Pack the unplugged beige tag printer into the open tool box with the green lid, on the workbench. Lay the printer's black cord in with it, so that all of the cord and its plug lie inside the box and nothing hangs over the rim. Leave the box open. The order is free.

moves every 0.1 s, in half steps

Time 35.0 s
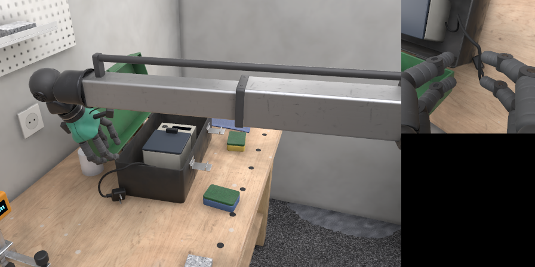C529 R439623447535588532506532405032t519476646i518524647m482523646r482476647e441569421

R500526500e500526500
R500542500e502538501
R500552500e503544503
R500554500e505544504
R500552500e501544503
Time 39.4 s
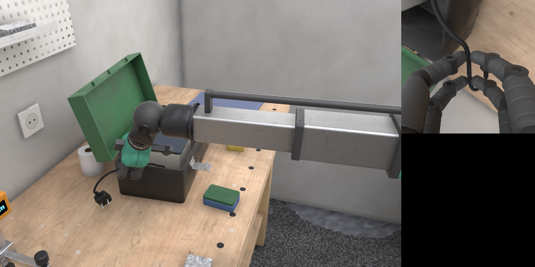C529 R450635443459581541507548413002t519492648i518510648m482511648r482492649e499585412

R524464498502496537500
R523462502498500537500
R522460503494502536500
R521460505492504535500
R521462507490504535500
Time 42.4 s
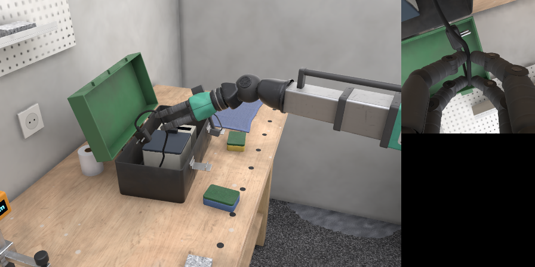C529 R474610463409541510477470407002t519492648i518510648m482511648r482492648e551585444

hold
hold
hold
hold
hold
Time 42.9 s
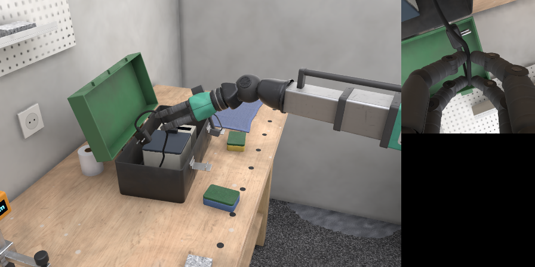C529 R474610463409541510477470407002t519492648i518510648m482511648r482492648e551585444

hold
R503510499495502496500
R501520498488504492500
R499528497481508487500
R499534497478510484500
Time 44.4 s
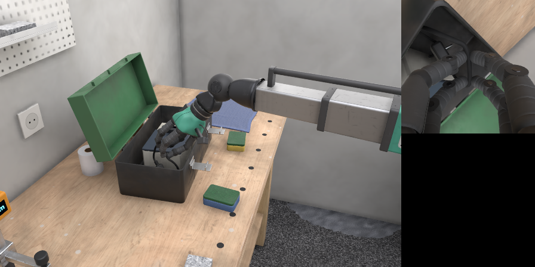C529 R474633462437578503432447450002t519492648i518510648m482511648r482492649e534585447

R497520501476522483500
R495518502476524483500
R495516502478524484500
R496516505477524486500
R496514505477524486500
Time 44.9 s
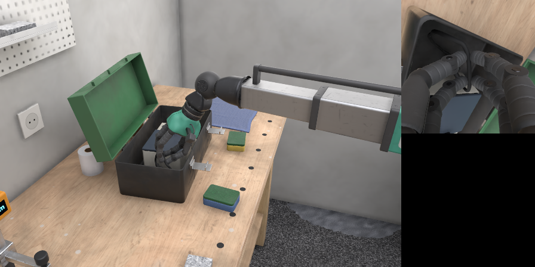C529 R473638462449586497416450480002t519492648i518510648m482511648r482492649e526585451

R496512505477524486500
R494512504478526484500
R494512506478526484500
R491512507478526484500
R491510507479526482500
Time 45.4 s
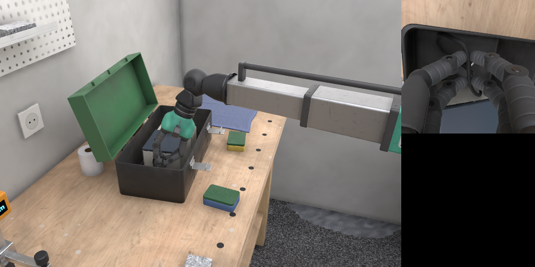C529 R472641464461591490408462511002t519492648i518510648m482511648r482492649e517585457

R485508507481526483500
R473506510483524483500
R456504512485518488500
R440500513489512494500
R437498510493506502500
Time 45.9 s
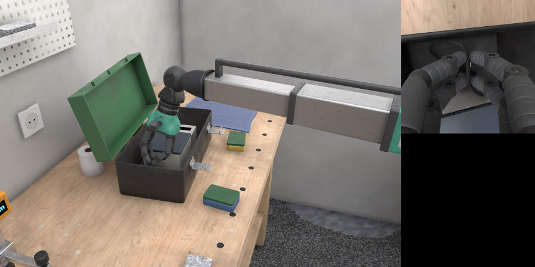C529 R463643466470594483409477533002t519492648i518510648m482511648r482492649e503585464

R442496507498502506500
R456496506500500506500
R467498503501498504500
R482498502
R494500500499500502500
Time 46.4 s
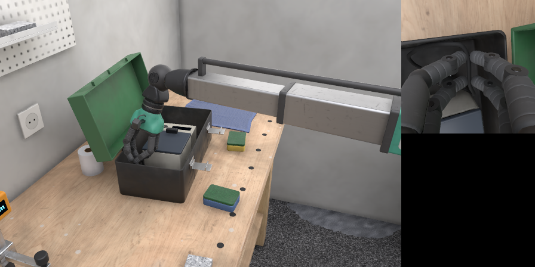C529 R452642468467593482409474533002t519492648i518510648m482511648r482492648e494585466

hold
hold
R501502503503506497500
R501506504505514491500
R500508506508520488500
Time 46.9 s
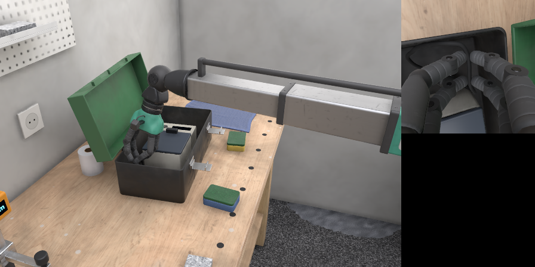C529 R452643468468594485411475537002t519492648i518510648m482511648r482492648e493585465

R502510507511524487500
R502510507513530488500
R501508509513532486500
R500506511515532488500
R500504511515532488500
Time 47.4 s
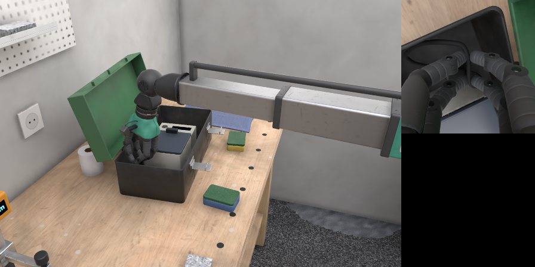C529 R452645471478598504421480558002t519492648i518510648m482511648r482492648e488585457

R503502510517532489500
R503500510518532491500
R501496509517530493500
R501494509515526495500
R502494507512520496500
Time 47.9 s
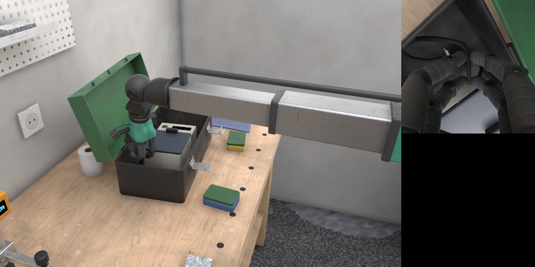C529 R453645474490597523438475574002t519492648i518510648m482511648r482492649e482585450

R502496505510516497500
hold
hold
hold
R500500500502502501500t500519490i500472485m500472485r500527485
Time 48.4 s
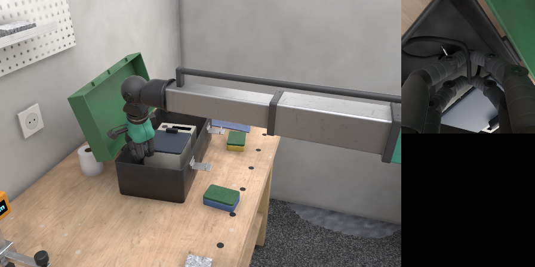C529 R453644475493596528443473578002t519492648i518510648m482511648r482492649e481585448

Rt500507495i500486492m500486492r500513492
R502500501500500500500t500494498i500503497m500502497r500495497
Rt500490499i500509498m500508498r500489498
Rt500489500i500511499m500509499r500488499
Rt500491500i500508501m500509500
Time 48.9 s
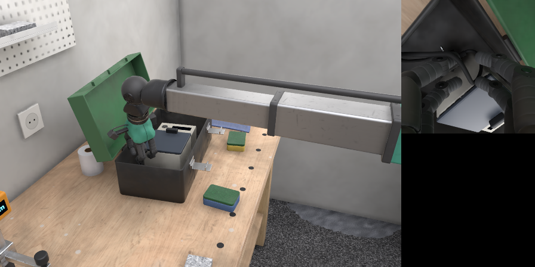C529 R453644475492596528443473578021t518481647i518518646m482518646r482482646e481585448

Ri500503501r500497501
Rt500500501m500504501
Rt500506499i500493498m500494498r500507498
Rt500512496i500484494m500482495r500516494
Rt500518493i500476490m500474490r500524490
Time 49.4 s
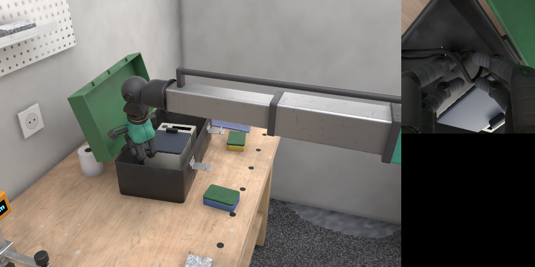C529 R453644475493596528443472578007t518487644i518509643m482513644r482490643e481585448

Rt500497501i500506502m500503502r500494502
Rt500490504m500509503r500488504
Rt500487505m500510504r500486505
Rm500507502r500494502
Rt500499500r500499500
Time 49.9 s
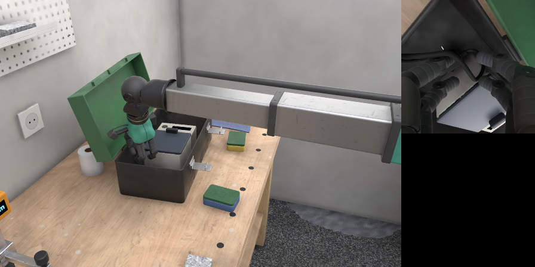C529 R453644475492596528443472578025t518478648i518518646m482522648r482480647e481585448

Rt500503499
Rm500499500
R500500500501494498500t500498499i500504500m500503499r500496500
R500500500502480494500r500496500
R501500498501470490500t500497500
R501500498501468490500i500502500
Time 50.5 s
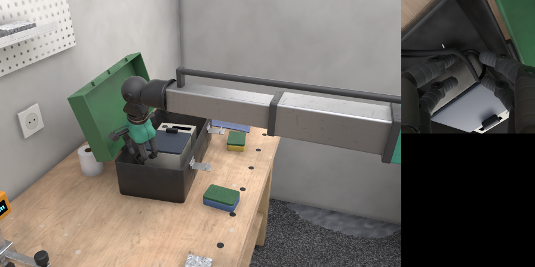C529 R453644475493596528433474569028t518478646i518522646m482526647r482477647e481585448

R501500498503468491500m500499500
R503498499503468491500
R501500498501468490500m500498500
R500500500501468490500m500497500
R500500500503474492500
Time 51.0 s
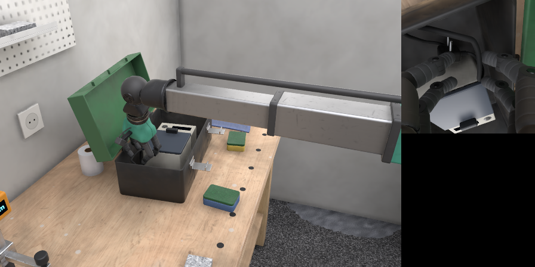C529 R454644474493596528413480545030t518477647i518523646m482525647r482477647e481585447

R502500501501486496500m500497499
hold
R500500500
hold
Rm500499500
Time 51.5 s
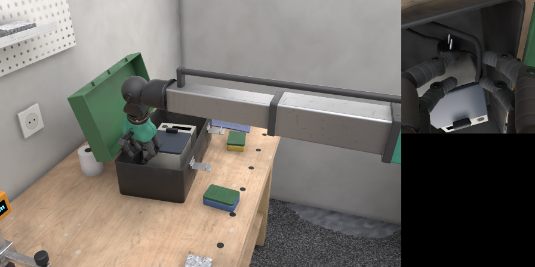C529 R454644474493596528410482539030t518477647i518523646m482523646r482477647e481585447

hold
R500496500
R500484500e500486500
R500468500e500468500
R500454500e501458496
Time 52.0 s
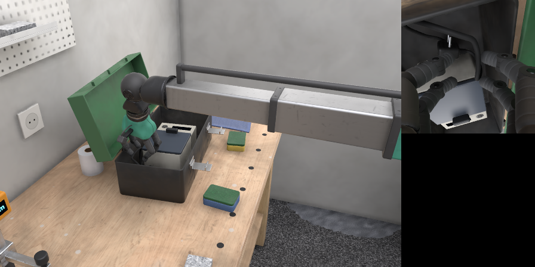C529 R454641474493596528410482539030t518477647i518523646m482522646r482477647e481582447

R500446500m500501500e502456494
R500446500e502456494
R500450500e503456499
R500462500e501460504
R500480500e501478503
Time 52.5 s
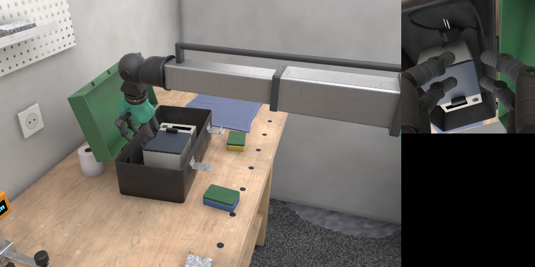C529 R454628474493596528410482539030t518477647i518523646m482523646r482477647e481569447

hold
hold
hold
hold
R515498493500498506500t500492500i500508500m500507500r500492500
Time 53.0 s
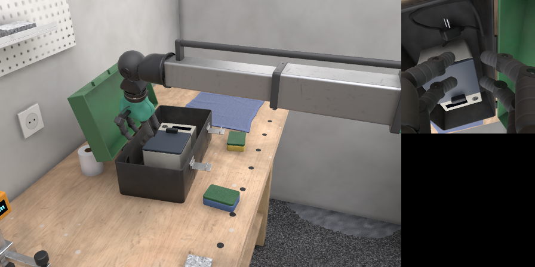C529 R454628474493596528410482539030t518477647i518523646m482523646r482477647e481569447

R532496486502498513500t500484500i500516500m500516500r500484500
R550492479502496520500t500477500i500523500m500523500r500477500
R558492474500494523500t500478500i500523500m500523500r500477500
R566488468502494526500m500516500
R571482466503496529500
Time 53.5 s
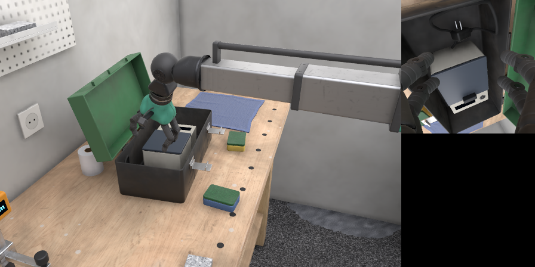C529 R466626468474592529413465535085t518449647i518550647m482550647r482450647e505569440

R576480465503496529500
R576476465502496530500
R576472463502498530500
R576470463503498529500
R571470466503498527500
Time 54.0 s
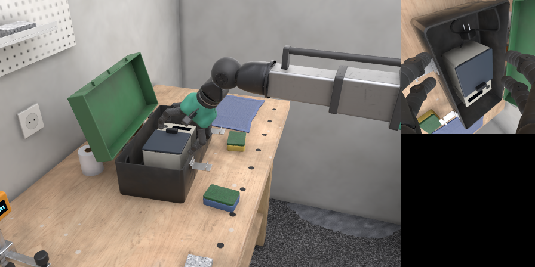C529 R487618458449580530426441532089t518447647i518553647m482553647r482448647e541569429

R564472469505498523500
R554476474504500518500
R540480482501500515500
R520490492
R505498498
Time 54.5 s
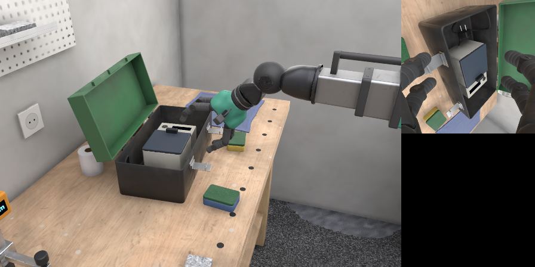C529 R499612452436571531436429530089t518447647i518553647m482553647r482447647e561569422

R498500499
hold
hold
hold
hold
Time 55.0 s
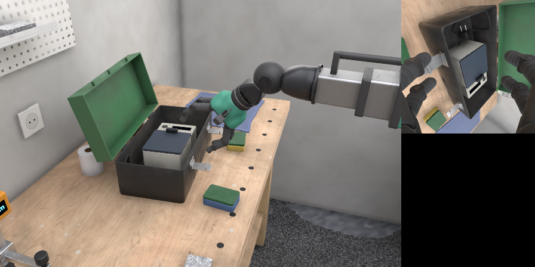C529 R499612452437571531436429530089t518447647i518553647m482553647r482447647e560569422

hold
hold
hold
hold
hold
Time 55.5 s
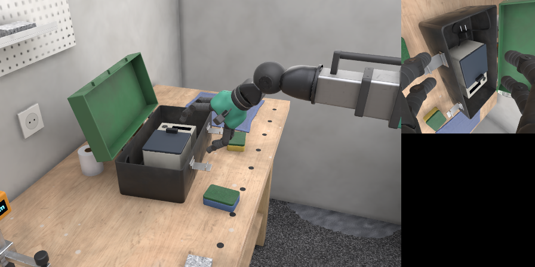C529 R499612452437571531436429530089t518447647i518553647m482553647r482447647e560569422

done
